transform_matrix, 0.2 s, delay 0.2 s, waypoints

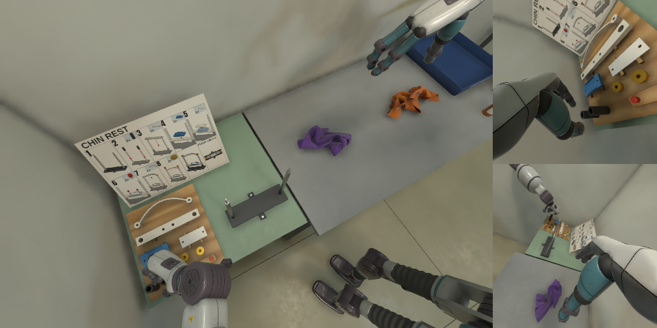R 514 -307 436, 0 0 -100, 59 81 0, 119, tips 21 -14 152, 30 130 154, 6 130 155. L 665 491 112, 1 64 -77, -100 2 0, 26, tips 22 -26 153, 22 -90 154, 9 -55 93. Base. Camera 501 276 837, 28 -29 -91, -75 -66 -2
right matrix: -0.808 0.590 -0.004 0.514 0.590 0.808 0.000 -0.307 0.003 -0.002 -1.000 0.436; gripper: 0.119; thumb: 0.021 -0.014 0.152; index: 0.030 0.130 0.154; middle: 0.006 0.130 0.155
left matrix: -0.020 -1.000 0.012 0.665 -0.771 0.023 0.636 0.491 -0.636 0.003 -0.771 0.112; gripper: 0.026; thumb: 0.022 -0.026 0.153; index: 0.022 -0.090 0.154; middle: 0.009 -0.055 0.093
base: 0.000 0.000 0.000

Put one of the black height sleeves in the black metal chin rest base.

right matrix: -0.807 0.591 -0.008 0.514 0.591 0.807 -0.003 -0.306 0.005 -0.007 -1.000 0.436
left matrix: -0.021 -1.000 0.012 0.669 -0.778 0.024 0.628 0.489 -0.628 0.004 -0.778 0.090; gripper: 0.020; thumb: 0.022 -0.032 0.153; index: 0.022 -0.086 0.154; middle: 0.009 -0.055 0.091
